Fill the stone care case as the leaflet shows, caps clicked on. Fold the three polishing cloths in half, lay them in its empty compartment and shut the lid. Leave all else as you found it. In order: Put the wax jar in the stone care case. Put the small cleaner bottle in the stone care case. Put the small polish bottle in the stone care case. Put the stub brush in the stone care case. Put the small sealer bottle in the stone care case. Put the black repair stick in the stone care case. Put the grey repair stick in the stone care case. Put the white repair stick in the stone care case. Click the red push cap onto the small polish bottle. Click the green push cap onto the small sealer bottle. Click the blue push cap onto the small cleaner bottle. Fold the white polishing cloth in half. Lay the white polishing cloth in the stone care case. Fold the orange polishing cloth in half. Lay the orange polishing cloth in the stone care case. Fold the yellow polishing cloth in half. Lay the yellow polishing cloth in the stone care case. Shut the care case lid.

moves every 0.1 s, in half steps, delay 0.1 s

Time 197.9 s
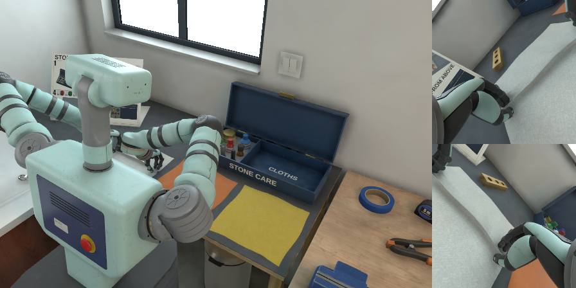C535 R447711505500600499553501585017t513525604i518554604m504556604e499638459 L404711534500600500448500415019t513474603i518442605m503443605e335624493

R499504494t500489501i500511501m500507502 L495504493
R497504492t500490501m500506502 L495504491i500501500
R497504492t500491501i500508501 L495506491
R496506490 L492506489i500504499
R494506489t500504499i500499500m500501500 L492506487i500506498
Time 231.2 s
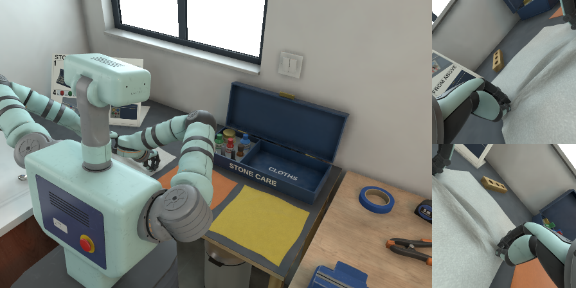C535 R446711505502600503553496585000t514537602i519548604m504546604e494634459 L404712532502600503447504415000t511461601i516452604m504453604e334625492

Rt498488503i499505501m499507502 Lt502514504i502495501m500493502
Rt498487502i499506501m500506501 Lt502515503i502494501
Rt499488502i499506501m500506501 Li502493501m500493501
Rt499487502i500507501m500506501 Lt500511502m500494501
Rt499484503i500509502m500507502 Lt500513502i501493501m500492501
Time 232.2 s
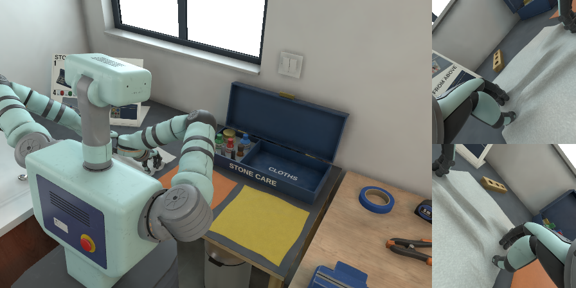C535 R446711505502600503553497585028t512521604i517563606m504560605e494633459 L404711533502600503447504415027t513478604i518438606m503439606e333625492

Rt500481501i501500500 L497500494t500518501i499499500
R499500494i501496500 Li500501500
Rt501500500i500496499m500497499 L497500496t500508501m500498500
Rt501517497i499492498m500491498 L495498497t501494499i500505499m500504499
Rt503530492i499486496m500487497 Lt501484497i500510498m500507498
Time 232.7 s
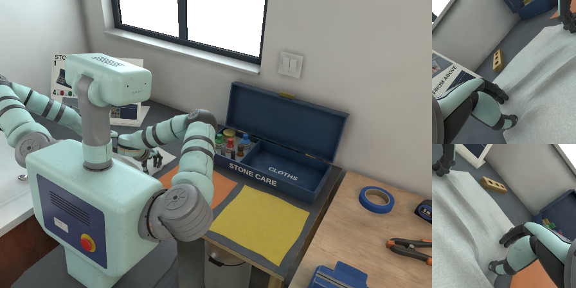C535 R445711505502600502553497585034t512515604i518561605m504562605e494633459 L404711533502600503447503415032t513482604i518439605m503436605e333625491

Rt504537486i499481494m500487496 L497500496t501480495i500512497m500508498
Rt502523491i500487496 Lt501484496
Rt500504500i500497500m500496500 Lt500495499i500503500m500504500
R501500496t499498502i501499501m500500502 L501498496t499516504i500490503m500496502
R501502496t499496503i500500501m500501502 Lm501495502
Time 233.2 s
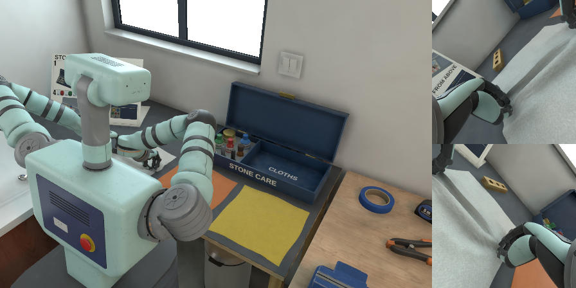C535 R445712505502600503553497585000t515539600i517551603m503551603e494633459 L403712532502600503447504415010t514468602i518448604m503443604e333625492

Rt499495503m500500501 L499500496i500492501m501494502
R500504498t499495503i500501501 Lt499510501i500495500m501495501
Rt499495502i500501501 Lt499510501
Ri500502501 Lt499511501i500499500m500496501
Rt499495502 Lt500513502i500499500m500495501
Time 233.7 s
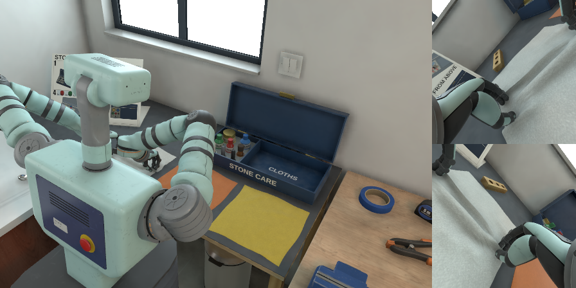C535 R445712505502600503553496585003t513535602i517551604m503551604e494634459 L404712532502600503447504415026t513477603i518439605m504439605e333625492

R500502498t499491502i500505501m500504501 L498500498t500516501i500497500m500492501
Rt499484503i501510502m500510502 Lt500517501m500492501
Rt499480502i501513501m500513501 Lt500517501m499493500
Rt500479502i501513501m500513501 Lt500517501i500497500
R501504496t500479501i500511500m500511500 L497500496t500516500m499496500
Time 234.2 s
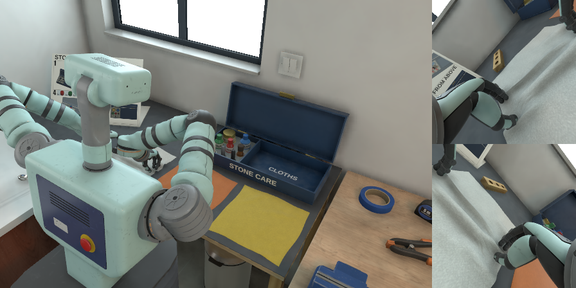C535 R445711505502600503553497585022t513526603i518561605m503561605e494633459 L404711533502600503447504415036t513483604i518437605m503433605e333625492

Rt500480501i500508500m500508500
Rt500480501 Lt499516500i500496500m500499500
Rt499479501i500504500m500505501 Lt500520499i500492500m500496500
Rt499476501i500504501m500507501 L497498494t500521499i500490500m500495500
R497502494t499476500i500501500m500504500 Lt500521499i500489500
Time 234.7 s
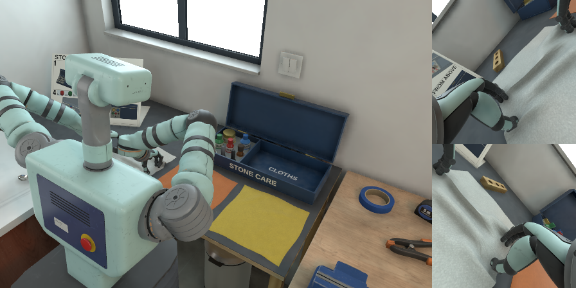C535 R446711505502600503553497585041t513516603i518570605m503570605e494633459 L404711533502600503447503415041t513488604i518437604m503431605e333625491

Rt499476499i500499500m500502500 Lt499519499i500488501
Rt500488500i500499500 Lt500501501i500502501m500502500
Rt501512500i500493500m500495500 Lt500478499i500514498m501508499
R499502494t502530496i499484498m500490499 Lt502459494i499527494m501514497
Rt504543487i499475494m500486497 Lt503453489i499526492m500515497
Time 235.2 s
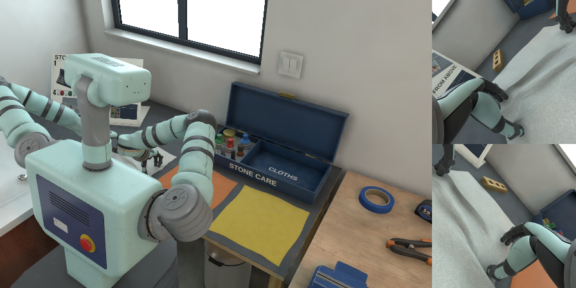C535 R445711504502600502553498585041t513512604i518563605m503568605e494633459 L403711532502600502447503415036t513488604i517445603m504435604e332625491

Rt503537488i499481495 Lt503465489i499516495m500509498
R502502502t501511495i500496499m500498499 L502500502t501493497i500500501m500501500
R502500498t499482506i500513503m500508502 L500502498t499517505i501484504m500490502
Rt498468507i501521503m500514503 Lt499532507i501474504m500484503
R499500496t498469506i501523503m500514503 L499498496t499530505i501476503m500485502
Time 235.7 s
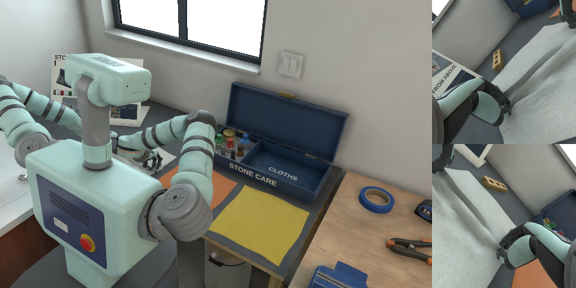C535 R445712505502600503553497585020t514528602i517557604m503564604e494633459 L403712532502600503447504415020t513472602i517443604m504436604e333625492

Rt499475502i501521501m500512501 Lt499525503i501482502m500488502
Rt499477501i500511500m500508500 Lt500523501i500488500m500491501
Rt499475500i500501500 Lt501522500i500491499m499492501
Rt499474499i500497500m500502500 Lt501522499i500494499
Rt499473499i500496500m500497500 Lt501522499i500501500m500493501
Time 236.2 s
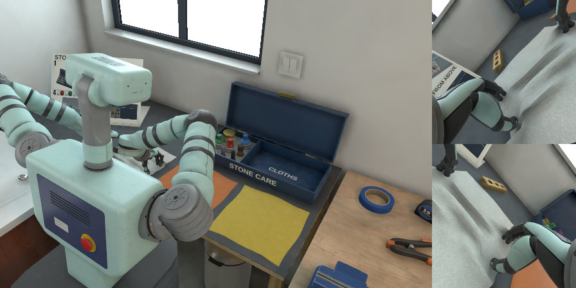C535 R446711506502600503553497585048t513515604i518575605m503577605e494633459 L404711533502600503447504415050t512487604i518422605m503426605e333625492

Rt499473498 Lt502522499i500504501m500495501
R497504492t500484500m500499500 L495502493t501514500i500503500m500498500
R497504492t500502500i500495500m500499500 L493500493t501498501i500506501m500506500
Rt501517499i500490500m500496500 L493500493t502484499i500513500m500511499
Rt502527495i499483498m500492499 Lt502472494i499520498m500514498
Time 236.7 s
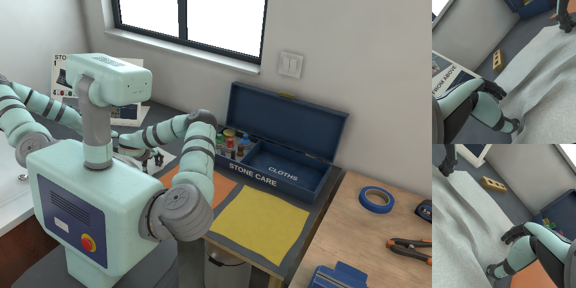C535 R445711505501600502553498585049t512510604i518569605m503573605e494633459 L404711532502600502447503415045t513486604i518430606m503427606e333625491

Rm500491499 Lt502478495m500511498
Rt501516497m500493499 Lt501486497i500509498m500510499
R504500501t500503500i500497500m500493500 Lt500500501m500507500
Rt499496502i501500501 Lt499505503i500500501
Rt499495502 Lt499506502i500498501
